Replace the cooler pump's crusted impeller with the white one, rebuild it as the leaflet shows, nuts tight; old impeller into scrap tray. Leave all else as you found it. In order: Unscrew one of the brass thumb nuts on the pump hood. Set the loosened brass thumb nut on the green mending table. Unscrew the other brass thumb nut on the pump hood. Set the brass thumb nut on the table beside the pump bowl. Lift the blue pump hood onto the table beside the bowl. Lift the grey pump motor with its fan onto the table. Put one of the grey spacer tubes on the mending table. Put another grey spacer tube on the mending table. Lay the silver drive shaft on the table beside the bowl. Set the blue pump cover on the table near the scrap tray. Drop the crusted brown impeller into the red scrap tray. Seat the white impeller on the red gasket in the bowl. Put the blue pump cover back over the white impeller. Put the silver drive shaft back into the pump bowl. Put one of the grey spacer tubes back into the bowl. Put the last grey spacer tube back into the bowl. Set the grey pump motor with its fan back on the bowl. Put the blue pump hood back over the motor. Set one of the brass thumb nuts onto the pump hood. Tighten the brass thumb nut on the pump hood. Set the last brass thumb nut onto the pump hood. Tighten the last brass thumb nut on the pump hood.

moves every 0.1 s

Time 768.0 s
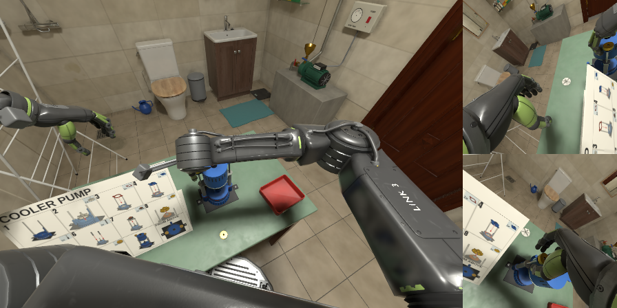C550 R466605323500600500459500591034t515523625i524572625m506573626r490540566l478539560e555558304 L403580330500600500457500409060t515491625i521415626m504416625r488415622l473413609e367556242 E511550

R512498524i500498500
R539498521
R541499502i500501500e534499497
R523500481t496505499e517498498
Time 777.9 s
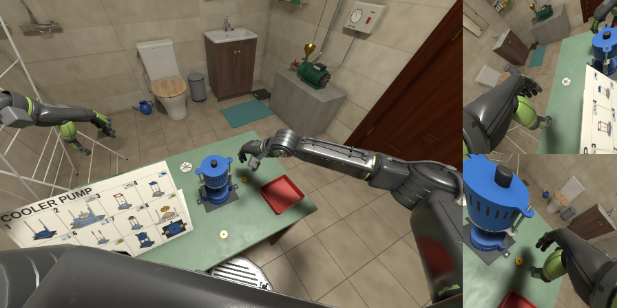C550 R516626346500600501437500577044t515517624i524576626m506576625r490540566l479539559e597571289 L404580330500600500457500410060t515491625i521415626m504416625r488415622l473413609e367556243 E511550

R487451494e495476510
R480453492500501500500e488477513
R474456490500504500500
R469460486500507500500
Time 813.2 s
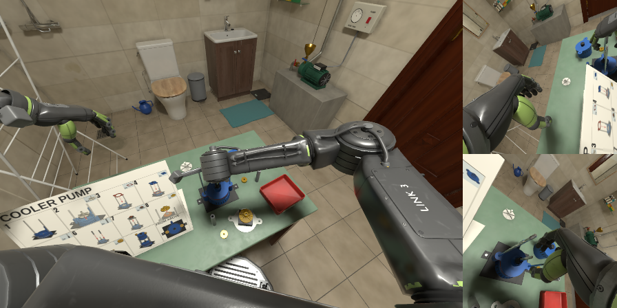C550 R485621331511599506474497596044t515517624i524577626m506576625r490540566l479539559e562559305 L404580330500600500457500409060t515491625i521415626m504416625r488415622l473413609e367557243 E511550

hold
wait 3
R501498499
hold
hold
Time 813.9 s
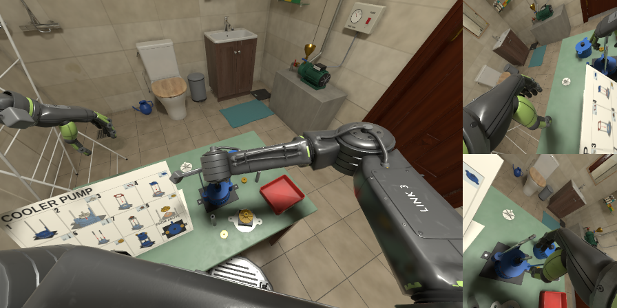C550 R485621331511599506474497596044t515517624i524577626m506576625r490540566l479539559e563559304 L404580330500600500457500410060t515491625i521415626m504416625r488415622l473413609e367556242 E511550

hold
R500507498t500505500i500494499m500495500e498512499
R499516498500501500500e496524497
R500523499i500494500m500495500e496528496
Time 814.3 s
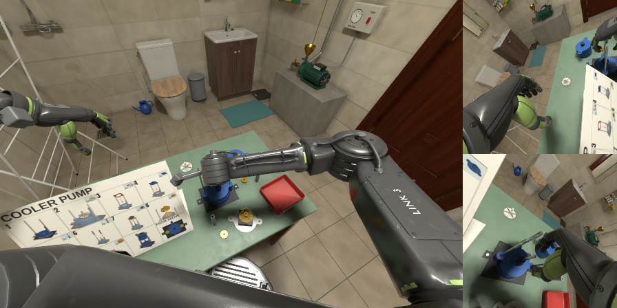C550 R484626331511599505475497597035t515521624i524571625m506572625r490540566l479539559e562564304 L404580330500600500457500409060t515491625i521415626m504416625r488415622l473413609e367556243 E511550

R500526500t500504500i500496500m500495500e497530494
R501529499i500496500m500495500e498529493
R501527498t500503500i500495500m500495500e497522494
R501526499t500504500i500496500m500495500e497522493
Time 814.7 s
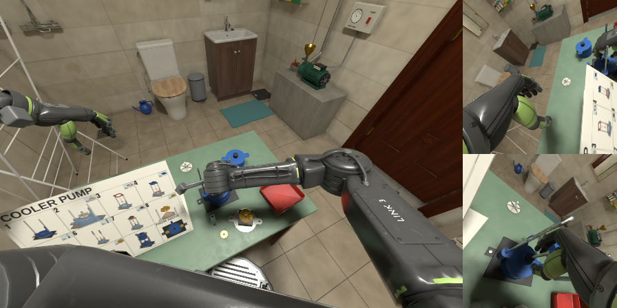C550 R484638331511599505475498597026t515525624i524566625m506566625r490540566l479539559e562575301 L404580330500600500457500409060t515491625i521415626m504416625r488415622l473413609e367556243 E511550

R500521499t500504500i500496500m500495500e497523492
R501511499t500504500i500495500m500495500e499516494
Rt500504500m500495500
R501499499t500504500i500495500m500495500
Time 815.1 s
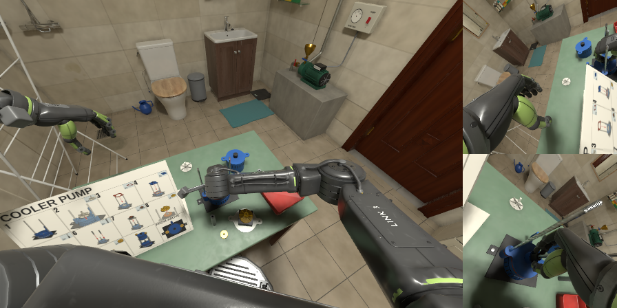C550 R484642331511599506475497597016t515529624i524561625m506560625r490540566l479539559e562581299 L404580330500600500457500409060t515491625i521415626m504416625r488415622l473413609e367556243 E511550

Rt500504500i500495500m500495500
Rt500504500i500495500m500495500
Rt499500500i500499500m500499500
Rt500507498i499497499m500498498
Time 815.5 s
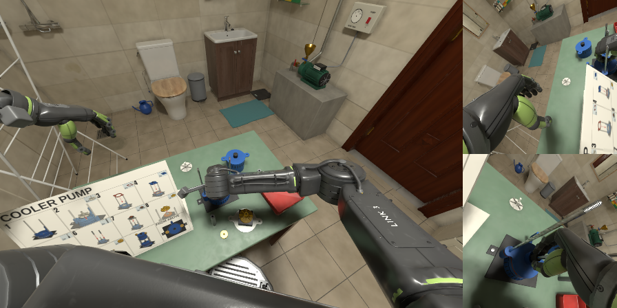C550 R484642331511599506475497597012t515531625i524558626m506557626r490540566l479539559e562581299 L404580330500600500457500409060t515491625i521415626m504416625r488415622l473413609e367556243 E511550

Rt501513496i498495498m500495497r500500497l500500498
Rt502518494i498492497m500492496l501500497
Rt502516495r500500497
R501497499i498490496m499491496r500500497l501501497
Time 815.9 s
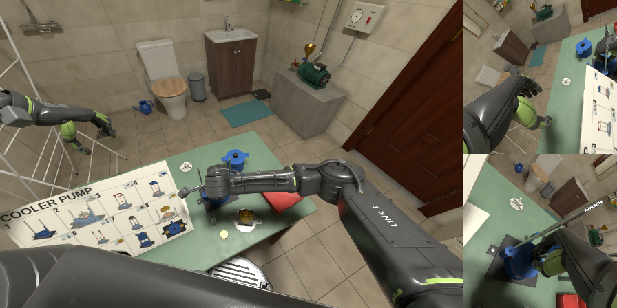C550 R484642331511599506475497597009t516533624i524558626m507557625r490540563l479539557e562582299 L404580330500600500457500410060t515491625i521415626m504416625r488415622l473413609e367556243 E511550

R501495499r500500497
R501489499t501516495r500500497l500500498
R501484499i499491497m500493497r500500497l500500498
R500483497
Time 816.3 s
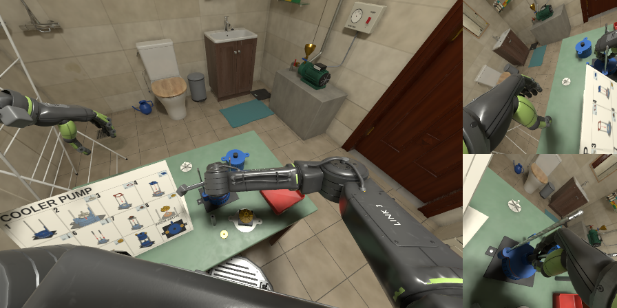C550 R484638331511599506475497597008t515533624i524557625m506556625r490540559l479539554e562580299 L404580330500600500457500410060t515491625i521415626m504416625r488415622l473413609e367556243 E511550

R500484493500499500500
R502490484500497499500r500501498l500501498
R506497474500495500500
R516502470500494500500e517500497
